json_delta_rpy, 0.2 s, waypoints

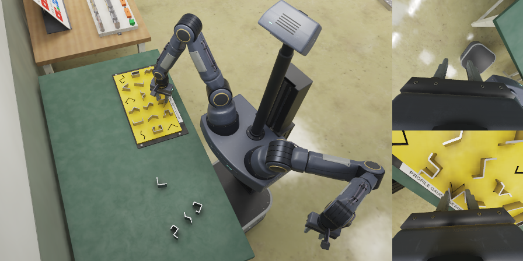R 207 -457 46, 0 0 -100, 57 -82 0, 37. L 151 500 198, 0 0 -100, 48 -88 0, 45. Base. Camera 789 483 1457, -36 -41 -84, -80 60 6

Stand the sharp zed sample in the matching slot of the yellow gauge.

{"right": {"position": {"x": 0.4, "y": 0.2, "z": -4.5}, "grip": 0.00}, "left": {"position": {"x": 0.2, "y": -0.1, "z": 0.1}, "rotation": {"roll": -0.1, "pitch": 0.0, "yaw": 0.0}}, "base": {"forward": 0.0, "left": 0.2, "turn_left": 0.0}}
